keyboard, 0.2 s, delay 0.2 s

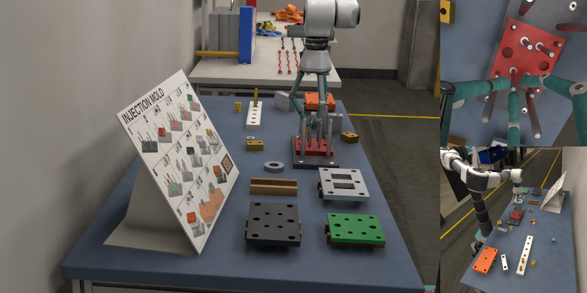R 253 431 1436, 0 100 0, 96 0 -26, 13, tips 0 -12 199, 12 7 200, -12 7 200. Base. Camera 532, 0 33 94, 100 -1 0

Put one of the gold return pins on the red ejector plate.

> a1 r12 z5 thumb 0 -3 0 index 3 1 0 middle -3 1 0
